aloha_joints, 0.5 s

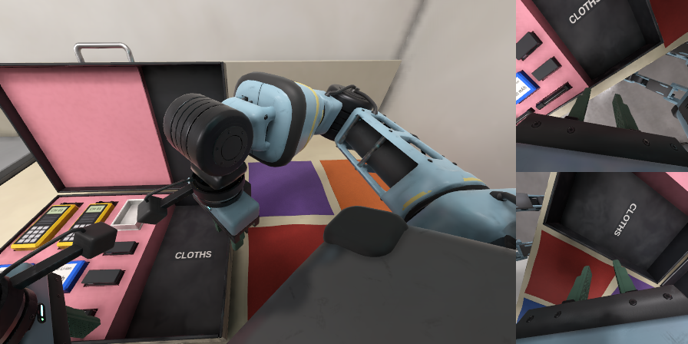R joints 124 35 -76 131 101 -100 2, 361 -116 125, 1 1 -100, 100 8 1, 40. L joints 126 31 -76 131 103 -99 18, 342 94 129, 1 -1 -100, -100 -9 -1, 41. Torso joints 339. Base. Head -40 42. Camera 202 -54 426, 57 -48 -67, -64 -77 0
[2.192, 0.536, -1.321, 2.294, 1.796, -1.735, 0.307, 0.37, 2.168, 0.618, -1.319, 2.279, 1.771, -1.744, 0.034, 0.36, 0.339, 0.000, 0.000, 0.000, -0.697, 0.734]

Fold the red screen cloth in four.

[2.192, 0.534, -1.321, 2.294, 1.795, -1.735, 0.307, 0.37, 2.168, 0.618, -1.319, 2.280, 1.771, -1.744, 0.035, 0.36, 0.339, -0.035, 0.019, -0.214, -0.695, 0.734]
